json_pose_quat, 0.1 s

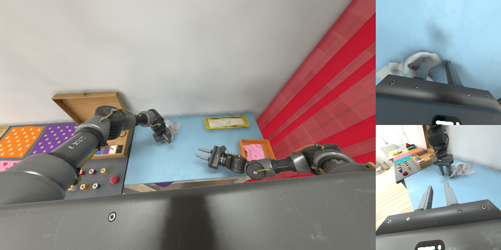R 369 -92 158, 46 84 -28, 88 -48 0, 28. L 530 124 14, 3 -5 -100, -40 91 -5, 38. Base. Head -5 57. Camera 119 -6 838, 54 -5 -84, -9 -100 0
{"right": {"position": [0.369, -0.092, 0.158], "rotation": [0.306, -0.687, -0.407, -0.518], "gripper": 0.028}, "left": {"position": [0.530, 0.124, 0.014], "rotation": [0.008, -0.205, 0.978, -0.026], "gripper": 0.038}, "base": [0.000, 0.000, 0.000], "head": [-0.086, 0.995]}

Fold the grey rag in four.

{"right": {"position": [0.369, -0.092, 0.157]}, "left": {"position": [0.530, 0.123, 0.010], "rotation": [0.007, -0.205, 0.978, -0.030], "gripper": 0.032}, "head": [-0.083, 0.996]}
